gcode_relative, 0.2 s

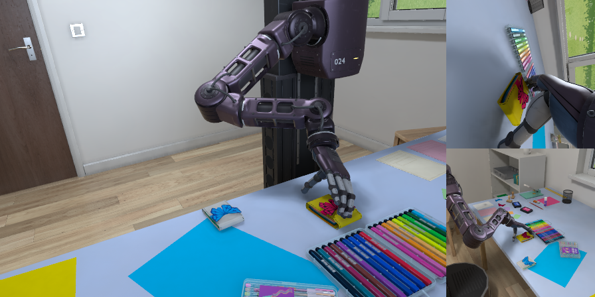R 414 -333 17, 7 -49 -87, 100 5 6, 81, tips 13 -22 97, 17 101 97, 3 101 99, -11 101 96, -23 97 79. Camera 858 -744 408, -84 36 -40, 43 90 -8

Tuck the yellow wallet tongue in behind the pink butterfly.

G91 G1 X2.5 Y0.8 Z-1.2
M100 (index) -0.4 0.6 -0.9
